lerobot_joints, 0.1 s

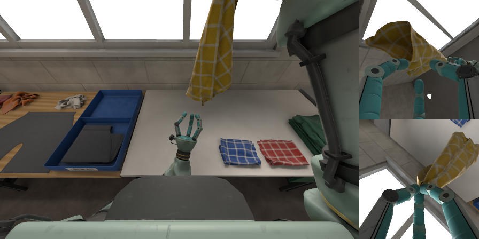R joints 139 -14 -109 11 159 -159 -11, 554 -121 1556, 39 -47 -79, 13 88 -46, 0, tips 0 -7 147, 6 5 148, -8 4 149. L joints 11 6 -57 103 -105 -54 8, 453 -49 1121, 75 -20 63, -5 93 36, 42, tips 0 29 146, 25 -15 147, -25 -14 147. Torso joints 469. Base. Head 0 49. Camera 104 0 1502, 66 0 -75, 0 -100 0
{"right_j1.pos": 138.9, "right_j2.pos": -14.3, "right_j3.pos": -109.4, "right_j4.pos": 10.7, "right_j5.pos": 159.1, "right_j6.pos": -158.5, "right_j7.pos": -11.3, "right_grip.pos": 0, "right_thumb_x.pos": 0.0, "right_thumb_y.pos": -7.0, "right_thumb_z.pos": 147.3, "right_index_x.pos": 6.3, "right_index_y.pos": 5.2, "right_index_z.pos": 148.2, "right_middle_x.pos": -7.8, "right_middle_y.pos": 4.3, "right_middle_z.pos": 148.8, "left_j1.pos": 10.8, "left_j2.pos": 6.4, "left_j3.pos": -56.6, "left_j4.pos": 103.0, "left_j5.pos": -105.3, "left_j6.pos": -54.2, "left_j7.pos": 8.4, "left_grip.pos": 30, "left_thumb_x.pos": 0.0, "left_thumb_y.pos": 29.0, "left_thumb_z.pos": 146.5, "left_index_x.pos": 25.2, "left_index_y.pos": -14.8, "left_index_z.pos": 146.8, "left_middle_x.pos": -25.0, "left_middle_y.pos": -14.3, "left_middle_z.pos": 146.7, "t1.pos": 468.8, "forward.pos": 0.0, "left.pos": 0.0, "turn_left.pos": 0.0, "pan.pos": 0.0, "tilt.pos": 48.6}

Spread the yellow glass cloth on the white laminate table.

{"right_j1.pos": 139.0, "right_j2.pos": -14.4, "right_j3.pos": -109.4, "right_j4.pos": 10.5, "right_j5.pos": 159.2, "right_j6.pos": -158.6, "right_j7.pos": -11.3, "right_grip.pos": 29, "right_thumb_x.pos": 0.0, "right_thumb_y.pos": 21.0, "right_thumb_z.pos": 127.9, "right_index_x.pos": -28.6, "right_index_y.pos": -16.1, "right_index_z.pos": 116.5, "right_middle_x.pos": 28.2, "right_middle_y.pos": -16.2, "right_middle_z.pos": 116.1, "left_j1.pos": 16.7, "left_j2.pos": 0.0, "left_j3.pos": -61.3, "left_j4.pos": 93.9, "left_j5.pos": -104.1, "left_j6.pos": -63.4, "left_j7.pos": 7.7, "left_grip.pos": 30, "left_thumb_x.pos": 0.0, "left_thumb_y.pos": 29.3, "left_thumb_z.pos": 146.5, "left_index_x.pos": 25.1, "left_index_y.pos": -14.8, "left_index_z.pos": 146.9, "left_middle_x.pos": -24.9, "left_middle_y.pos": -14.2, "left_middle_z.pos": 146.7, "t1.pos": 468.7, "forward.pos": 0.0, "left.pos": 0.1, "turn_left.pos": 0.0, "pan.pos": 0.0, "tilt.pos": 48.6}
